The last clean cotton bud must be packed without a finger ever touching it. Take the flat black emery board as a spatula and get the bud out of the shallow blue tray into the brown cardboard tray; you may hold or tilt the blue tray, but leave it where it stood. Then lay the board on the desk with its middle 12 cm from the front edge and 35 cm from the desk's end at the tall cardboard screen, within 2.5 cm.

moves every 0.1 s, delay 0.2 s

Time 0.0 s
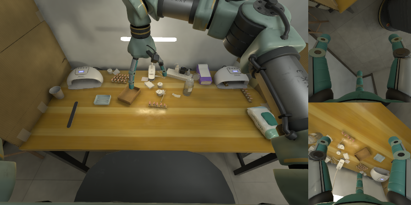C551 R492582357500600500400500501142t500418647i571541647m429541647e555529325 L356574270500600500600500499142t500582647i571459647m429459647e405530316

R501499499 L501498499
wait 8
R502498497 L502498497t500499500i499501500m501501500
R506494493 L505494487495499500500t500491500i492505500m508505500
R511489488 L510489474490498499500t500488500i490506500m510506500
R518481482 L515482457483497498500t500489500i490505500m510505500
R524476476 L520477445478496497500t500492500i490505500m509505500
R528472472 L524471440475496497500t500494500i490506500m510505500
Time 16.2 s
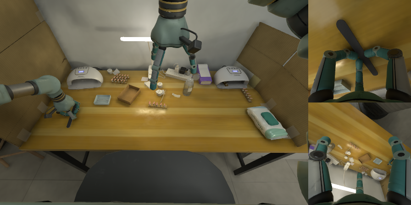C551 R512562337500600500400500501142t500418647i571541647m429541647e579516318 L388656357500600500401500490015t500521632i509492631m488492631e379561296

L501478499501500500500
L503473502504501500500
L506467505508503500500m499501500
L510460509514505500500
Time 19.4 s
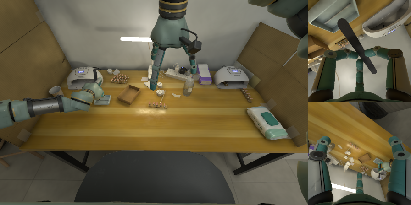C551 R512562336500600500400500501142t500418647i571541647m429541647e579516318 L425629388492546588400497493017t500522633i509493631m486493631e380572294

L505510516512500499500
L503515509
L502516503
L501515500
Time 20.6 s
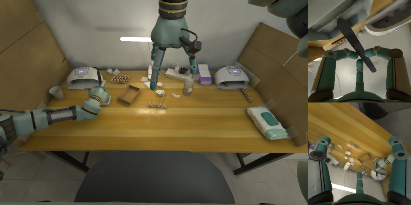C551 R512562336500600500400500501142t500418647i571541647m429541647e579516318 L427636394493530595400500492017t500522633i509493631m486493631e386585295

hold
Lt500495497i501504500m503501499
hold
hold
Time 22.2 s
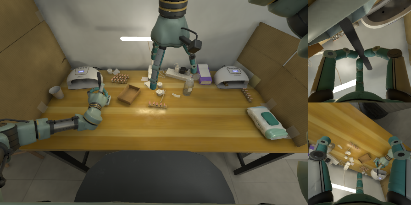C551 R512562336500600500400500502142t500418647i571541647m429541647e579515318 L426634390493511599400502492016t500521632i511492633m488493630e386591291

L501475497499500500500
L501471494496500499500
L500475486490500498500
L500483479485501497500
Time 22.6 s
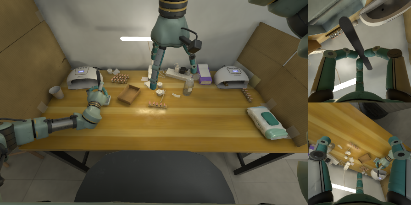C551 R512562336500600500400500501142t500418647i571541647m429541647e579516318 L426630390493511599400502492015t500521632i510493633m488493630e385590291

L500492473480501496500e481472493
L500499470478501495500e482472493
L500504469477501495500e484473494
L500506469477501495500e486475494
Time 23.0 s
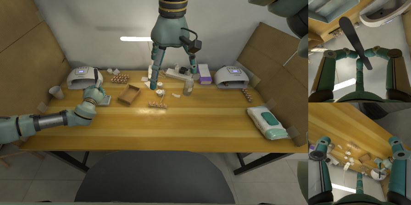C551 R512562336500600500400500501142t500418647i571541647m429541647e579516318 L426626384494526596400504492015t500521632i510493633m488493630e380583289

L500508469477501495500e488477495
L500509469477501495500
L500510469477501495500
L500511469477501495500
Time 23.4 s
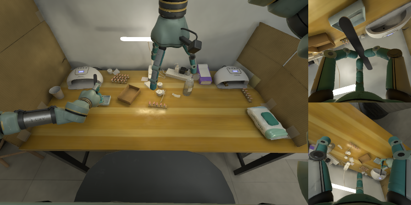C551 R512562336500600500400500501142t500418647i571541647m429541647e579516318 L426629375496548587401507492015t500521632i510493633m488493630e375575286

L500511469477501494500
L500511469476501494500
L500512469476501495500
L500512470476501495500
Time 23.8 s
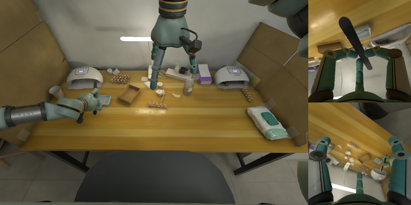C551 R512562336500600500400500502142t500418647i571541647m429541647e579516318 L425634365500568573401511491015t500521632i510493633m488493630e372569285

L500513470477501495500
L499514470477501495500
L500515470477501495500
L499516470477501495500i497505496
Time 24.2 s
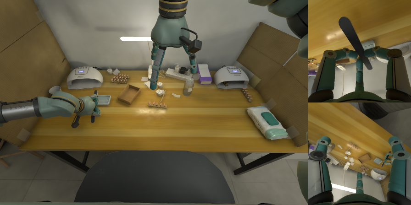C551 R512562336500600500400500501142t500418647i571541647m429541647e579516318 L425638356505584555402513489015t500521632i510493633m488493630e370564284

L500519470477501495500
L500523472478500495500e505497509
L501527479483500496500
L501528487
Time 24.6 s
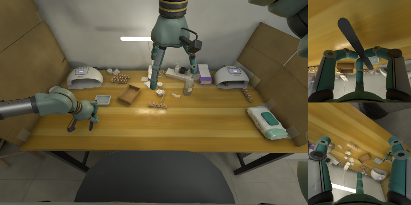C551 R512562336500600500400500501142t500418647i571541647m429541647e579516318 L425645346511595531402516486015t500521633i509493632m488493630e370562284

L501524494
L500517497
L501509498i499505499
hold
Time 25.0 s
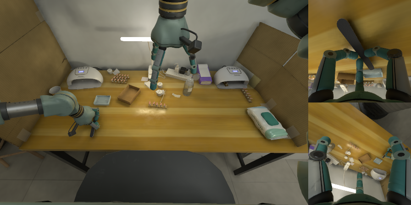C551 R512562336500600500400500501142t500418647i571541647m429541647e579516318 L425653342513597522403517484015t500521633i509493631m488493630e371563286

hold
L501499499
hold
hold
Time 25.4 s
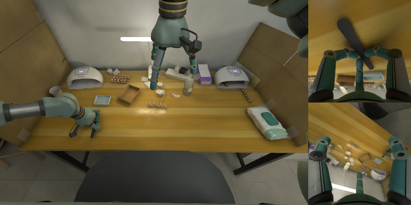C551 R512562336500600500400500501142t500418647i571541647m429541647e579516318 L425655342513597522403516484015t500521633i509493632m488493630e372565286

Lt500498499i500502499
Lt500499500i499500500
Lt500502500i501499500m499499500
Lt500503500i503499500m497498500
Lt500505500i504498500m496498500
Lt500509500i514493500m490494501
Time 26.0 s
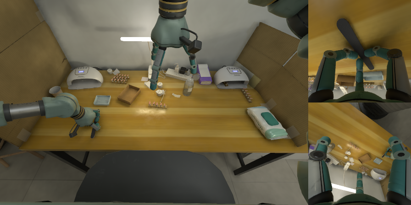C551 R512562336500600500400500502142t500418647i571541647m429541647e579516318 L425655342513597522403516484016t500522633i510492632m488493630e372565286

Lt500512504i520490505m483490507
Lt500510505i518491506m485491508
Lt500508505i511495505
Lt500507504
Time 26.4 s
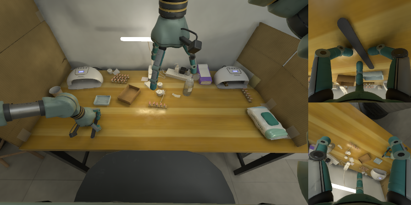C551 R512562336500600500400500501142t500418647i571541647m429541647e579516318 L425654342513597522403517484043t500531634i525485635m475486635e372565286

Lt500507503i504499502m498499501
Lt500508503i504498502
Lt500506501i505498502
Lt500506500
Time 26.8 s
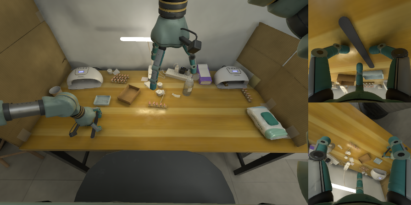C551 R512562337500600500400500502142t500418647i571541647m429541647e578516319 L425654343513597522403517484053t500533636i530482638m469482639e372564287

L499502498t500505499i505498502
L499500498t500503499
L500498498i506498502
L500494498t500499500
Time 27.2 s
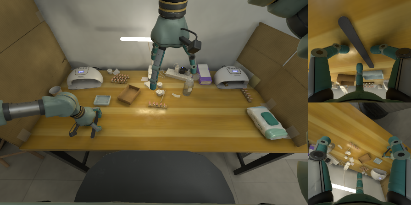C551 R512562337500600500400500501142t500418647i571541647m429541647e578516318 L425654343513597522403517484056t500537634i530482638m468482639e372564287

L501489498499501501500t500499503i507499502
L501484499496503503500t500499504
L501480500493505505500i500501500
L501478500489507507500i497501499
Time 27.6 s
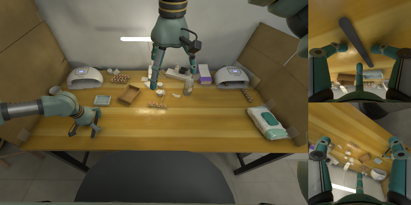C551 R512562336500600500400500501142t500418647i571541647m429541647e579516318 L425652342513597521403516485060t500537636i536480640m468482639e372564286

L501478500488507509500i496501499
L501479500487507509500
L501482499489507508500
L501485499491505506500
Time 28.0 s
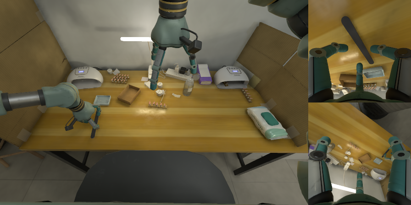C551 R512562336500600500400500501142t500418647i571541647m429541647e579516318 L425647342507599511401508490058t500537638i533481639m468482639e374560290

L501489498494504504500
L501493499496502503500
hold
hold
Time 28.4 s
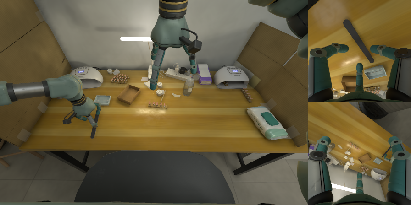C551 R512562336500600500400500502142t500418647i571541647m429541647e579516318 L424643342501600501400501495058t500536638i533481639m468482639e377556295

hold
hold
L501504499500498500500t500497496i495503494m504502494
L501508499500497500500t500496495
L502510499500497500500m504502495
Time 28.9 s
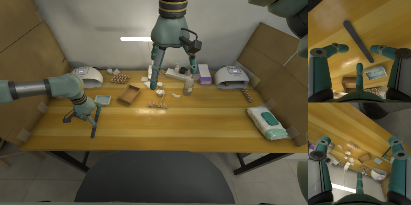C551 R512562336500600500400500501142t500418647i571541647m429541647e579516318 L424642342500600500400500495057t500536638i533481639m468482639e378556296

L502507499t500498497i497502498m503502498
L502504499t500499499
Lt500498500
Lt500497500
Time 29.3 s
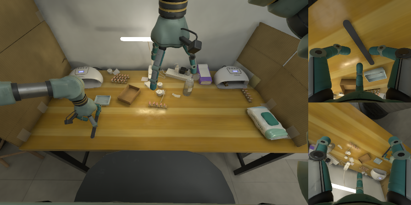C551 R512562336500600500400500501142t500418647i571541647m429541647e579516318 L425645342500600500400500493047t500532633i527484633m473484633e379557297

Lt500499501i495503498m505503498
Lt500499500i499500500m501500500
Lt500499499i496502498m504502498
L501499499t500499499i502499501m498499501
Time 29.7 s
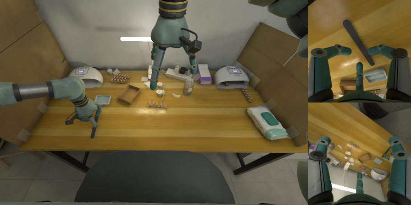C551 R512562336500600500400500501142t500418647i571541647m429541647e579516318 L425646342500600500400500492042t500530633i525486632m475486632e379558297

L501503499
L501508499
L501514499
L501518500
L501520499
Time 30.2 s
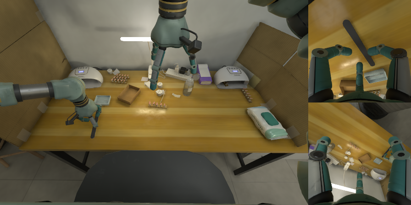C551 R512562336500600500400500501142t500418647i571541647m429541647e579516318 L425647342500600500400500492042t500529632i525486633m475486632e379558297

L501519499
L501517499
L501513499
L501510499
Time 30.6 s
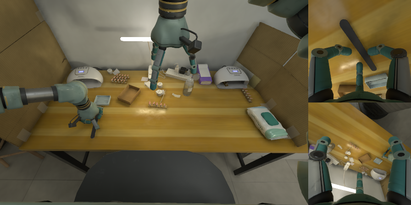C551 R512562336500600500400500501142t500418647i571541647m429541647e579516318 L425653342500600500400500492042t500529632i525486633m475486633e380562298

L501506499
L501503499
hold
Li500499501m499499501
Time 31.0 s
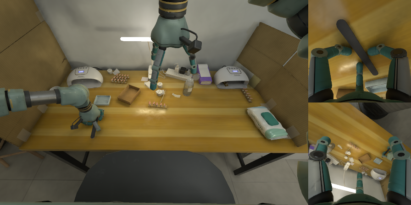C551 R512562336500600500400500501142t500418647i571541647m429541647e579516318 L425656342500600500400500492042t500529632i525486632m475486632e381564298

hold
Lt500500501
Li500498501m498498501
Lt500496501i497501501m502501501
Lt500495501i496501501m503502501
L501501499i496502501
Lt500497501i496502501m504502501
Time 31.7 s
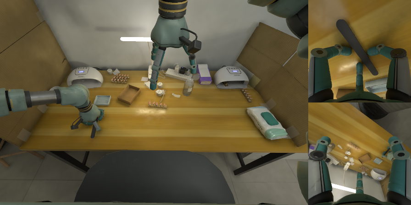C551 R512562337500600500400500502142t500418647i571541647m429541647e578516319 L425656343500600500400500492040t500527632i525486632m476486632e381564299

L500502498t500497500i496502500m504502500
Li496502500m504502500
Lt500497500i496502500m504502500
hold
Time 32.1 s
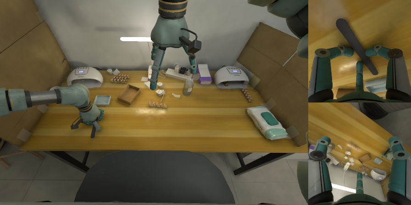C551 R512562337500600500400500501142t500418647i571541647m429541647e578516318 L425656343500600500400500492031t500523632i520488632m480488632e381564299

Lt500497501i497502501m503502501
Lt500502501i497502501m503502501
Li497502501m503502501
Li496503500m499500500
Li496502500
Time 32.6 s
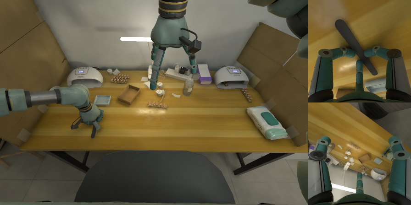C551 R512562337500600500400500501142t500418647i571541647m429541647e578516318 L425656343500600500400500492023t500521632i516490632m484490632e381564299

Li496502500
L500502498i496502501
Lt500498500i500501500m501501500
Lt500496499i498502498m504502498
Lt500494498i496503497m507504497
Li496504497m505503497
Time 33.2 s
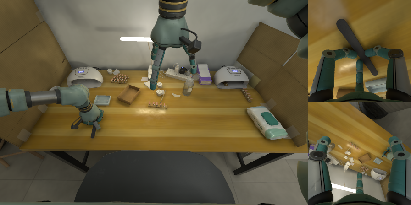C551 R512562337500600500400500501142t500418647i571541647m429541647e578516319 L425656343500600500400500492021t500523632i512492632m484491632e381564299

Li496505497
Li497505498m502503499
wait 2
L501497498i499505498m500503499
L501493498t500497499
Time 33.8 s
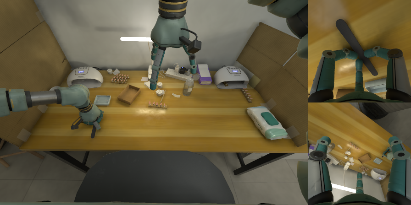C551 R512562337500600500400500501142t500418647i571541647m429541647e578516318 L425657342500600500400500492016t500521631i510492631m488492631e381564299

L501490498i500505499m499503500
L500486498t500497499
L501482499i500504499m499502500
L501479500501500500500i500503499
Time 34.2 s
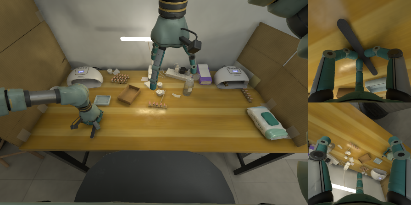C551 R512562336500600500400500501142t500418647i571541647m429541647e579516318 L425655342500600500400500492016t500522632i510493631m488493631e381563298

L501474507505500500500m499501500
L500468515510500500500i501503500
L499461526516500500500e492484493
L499455533521500500500e491481492
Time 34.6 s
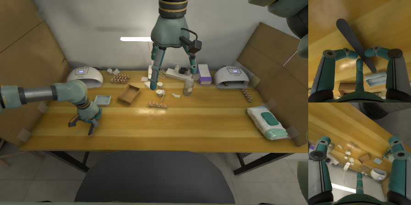C551 R512562336500600500400500501142t500418647i571541647m429541647e579516318 L425648344500600503400500492017t500522633i511493631m487493631e379560297

L498453538525500501500
L497456540526501502500
L497463539527501503500
L497471538527501505500
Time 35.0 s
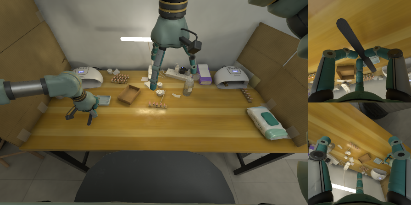C551 R512562336500600500400500501142t500418647i571541647m429541647e579516318 L424637353500597523400501493017t500522633i511493631m487492631e377555295

L498480536527500505500
L500488533527500504500
L502494532527501503500
L502499532527501503500
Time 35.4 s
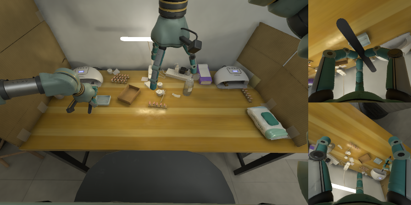C551 R512562336500600500400500502142t500418647i571541647m429541647e579516318 L423628367495586551400499493017t500522633i511493631m487492631e375556293

L502504530525502504500
L502506528522501504500
L501507523518501504500
L501506517514501503500
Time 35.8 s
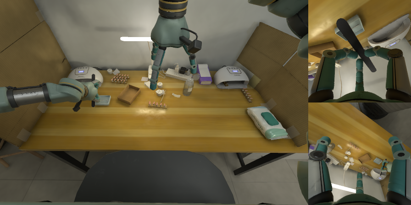C551 R512562336500600500400500502142t500418647i571541647m429541647e579516318 L423628377494571570400497494017t500522633i511493631m487492631e376561293

L501504510
hold
hold
L501498500501500501500
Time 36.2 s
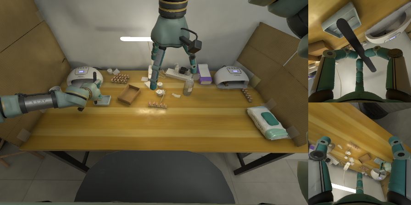C551 R512562336500600500400500501142t500418647i571541647m429541647e579516318 L423630382493561579400495494017t500522633i511493631m487492631e378567293

hold
hold
hold
L501501492496500500500
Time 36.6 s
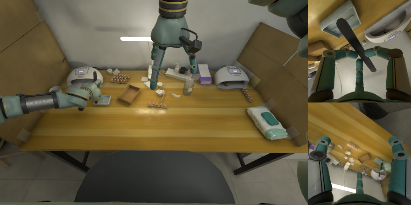C551 R512562336500600500400500501142t500418647i571541647m429541647e579516318 L423630383492560580400495494017t500522633i511493631m487492631e378568294

L501503485492500499500
L502506476486500499500
L502509469482501498500
L503510464478501498500e497482501
L503512462477501497500e498482502
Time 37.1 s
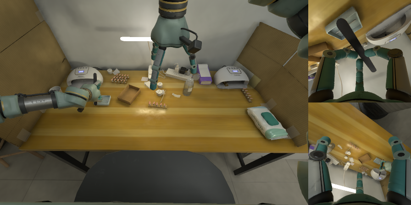C551 R512562336500600500400500502142t500418647i571541647m429541647e579516318 L423632379493566574400495495017t500522633i511493631m487492631e377566293

L503511462476500497500
L503512461476500498500
L503513461476500498500
L503513461476501498500
